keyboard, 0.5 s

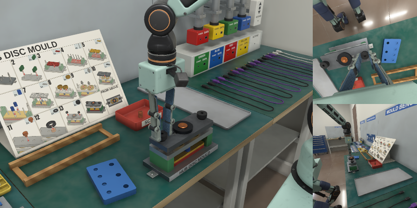R 13 433 686, 1 100 0, -71 0 -70, 27. Base. Camera 561, 0 46 89, 100 0 0

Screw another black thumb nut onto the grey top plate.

> e57 x9
